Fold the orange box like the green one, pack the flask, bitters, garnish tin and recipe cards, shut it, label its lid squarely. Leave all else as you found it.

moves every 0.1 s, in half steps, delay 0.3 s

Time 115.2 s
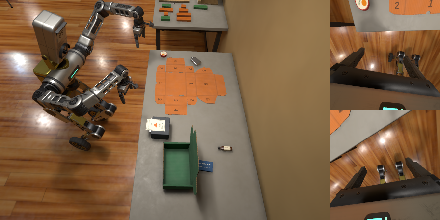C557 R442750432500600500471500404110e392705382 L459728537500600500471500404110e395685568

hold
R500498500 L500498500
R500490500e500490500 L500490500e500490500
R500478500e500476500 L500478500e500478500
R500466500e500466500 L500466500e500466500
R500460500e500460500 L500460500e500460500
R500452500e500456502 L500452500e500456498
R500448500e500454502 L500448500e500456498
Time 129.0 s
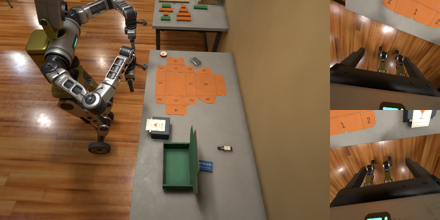C557 R457715431500600500508500400110e428674367 L450715516500600500508500400110e411675575

B519499493
R502502498500502500500 B534499490
B547500488
B555500485
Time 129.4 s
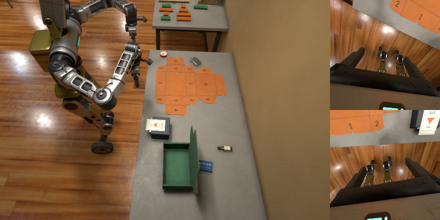C557 R461714436500600500513500401110e437674370 L451714521500600500512500401110e412675578

B561499483
B562499483
B560499484
R500500502 B554499485
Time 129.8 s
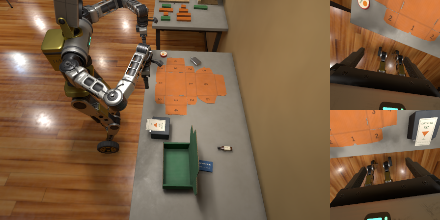C557 R481715434500600500508500400110e455674369 L474715519500600500508500400110e440675578

B545499487
L498500500 B534500490
B520500494
hold
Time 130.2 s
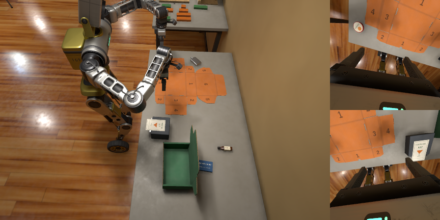C557 R505715431500600500503500400110e475674367 L502715516500600500504500400110e468675576

hold
hold
L500500500
hold
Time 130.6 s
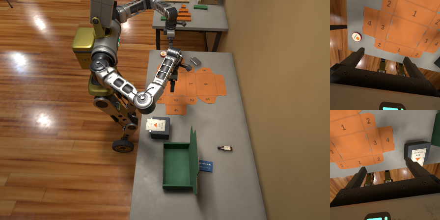C557 R512715430500600500502500400110e479674367 L510715514500600500502500400110e475675576

hold
hold
R526540500498500500460 L530540514502500500460
R554580502496502499460 L561580527504502501460
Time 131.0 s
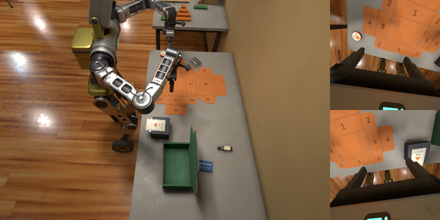C557 R511715430500600500502500400110e478674367 L509715514500600500502500400110e474675576

R568598502494502501460 L574598533506502501460
R566594501494502499460 L574594535506502499460
R563594499494502499460 L572594534506502499460
R565594499496502499471 L572596534504502499466
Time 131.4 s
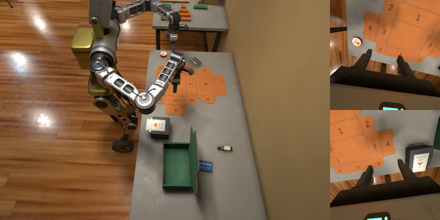C557 R520728430499600498501498400056e481680371 L520728519499600502501502400066e475681574

R566596501496502499500e522532547 L572596532504502499500e521530465
R566596501494502497500 L572596532506504499500e524528455
R566594501494502497500 L574594533506504497500
R563592501496502499500 L572594530505502497500
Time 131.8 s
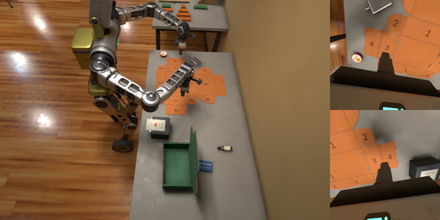C557 R534749430499600494499494400000e486688380 L535749526499600506500506400000e479688568

R550586503496502499500 L555588524504502499500
R534578505 L537578513
R517558506 L520558503502500498500
R507538507 L507538495
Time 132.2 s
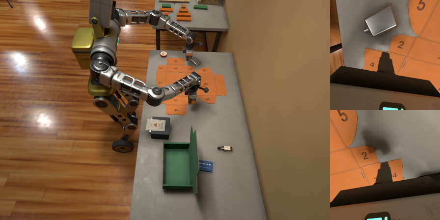C557 R547768430498600490498490401000e490696395 L549768532499600510498510400000e485696554

R502520512 L502518488
R500504516 L500506484
R500494516 L500504486
R500482512
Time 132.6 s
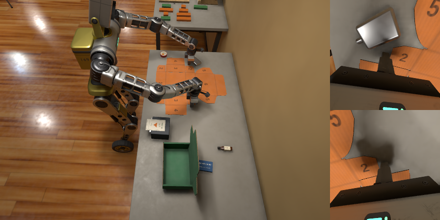C557 R549777431499599490498490401000e490701402 L551777532500599511498511401000e486700547

R503466510502500498500
R501456518508500499500
R500450530522500499500
R502450545538500499500e495484461
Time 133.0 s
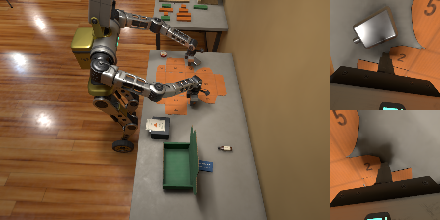C557 R549775433499599490498490401000e490700402 L551777531500599511498511401000e486700547

R501462563553498499500
R501478577559498500500
R499506581553498499500
R502528573538500499500
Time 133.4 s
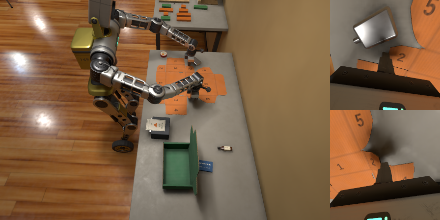C557 R549763441501599514497514401000e490697394 L551777531500599512498512401000e486700546

R501538563522500499500
R501546553
R501544538
R501538522
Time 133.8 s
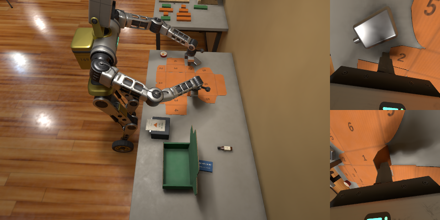C557 R549767456501591542498542409000e488704398 L551777531500599511498511401000e486700546

R501526510 L501502490
R501516506 L502498488
R501510504 L500488486
L500474484
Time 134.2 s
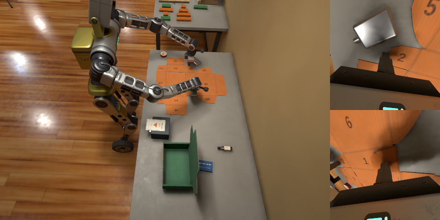C557 R549775462501591542499542409000e488707404 L551777531500599511498511401000e486700546

L501462476492502499500
R499508504 L501452466484502500500
L500452454467502502500
R499508506502500500500 L500456441451500501500e494490529
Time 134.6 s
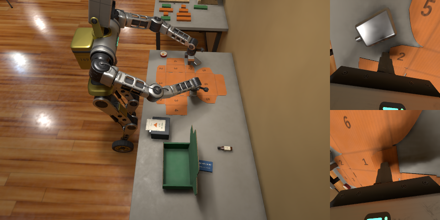C557 R550775462501591542498542409000e488707406 L551774530500599512498512401000e486699547

R499508506 L500474425441500502500
L499494417439502502500
L499518423453500502500
L501528436470500500500
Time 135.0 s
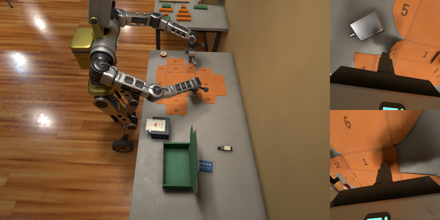C557 R550775462501591542498542409000e488707406 L551763523500599487498487401000e485696554

L500542443486500500500
L500548454
L500544468
L501534482
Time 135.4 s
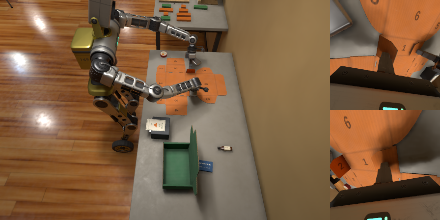C557 R550775462501591542498542409000e488707405 L550768505499591458498458409000e484703549

L501520492
hold
L500506498
hold
